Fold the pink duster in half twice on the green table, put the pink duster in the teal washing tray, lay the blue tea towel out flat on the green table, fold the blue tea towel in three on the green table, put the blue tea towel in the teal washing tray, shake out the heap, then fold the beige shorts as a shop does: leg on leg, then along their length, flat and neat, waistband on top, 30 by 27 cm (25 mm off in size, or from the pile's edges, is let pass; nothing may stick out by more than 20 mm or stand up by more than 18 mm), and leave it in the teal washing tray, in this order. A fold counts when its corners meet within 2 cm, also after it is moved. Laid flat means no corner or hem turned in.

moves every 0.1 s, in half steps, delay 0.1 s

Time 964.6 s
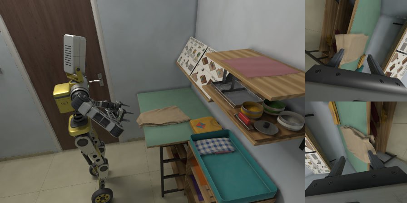C532 R443734556583547531456588484069e429699475 L432734587583547531544412516070e328722610

R500500500
hold
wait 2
R503512501501500497504 L503512501501500497503
R504524500503500492507 L505526502503500492506
R505534502504500489500 L505538502503500488500
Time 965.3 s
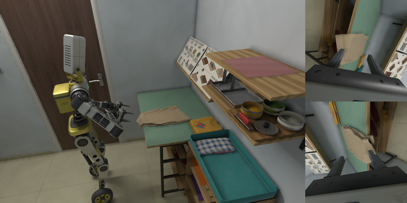C532 R443736556584545531457589484076e428700475 L432736587584546531543411516070e328722611

R505540502505498487504 L505546502505498487511
R507546501506498484500 L508554503506498484500e502498506
R507552501505498482504 L510558502505500482504e509500507
R508552503505500482500 L509558505506500484500e510502498
R508552503506500484504 L508558503506500484505
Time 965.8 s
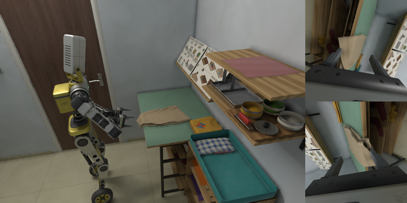C532 R445748557589531534471595489084e424704476 L434750587589531534529405511085e327722611

R507552501506500484500 L508558503505500482500
R507550501506498484503 L508556503505498482504
R507544501506498484500 L508552503506498484500
R507540501505500487500e483516527 L507546501505500487500
R503532501503500492500e487512525 L505534502502500490500
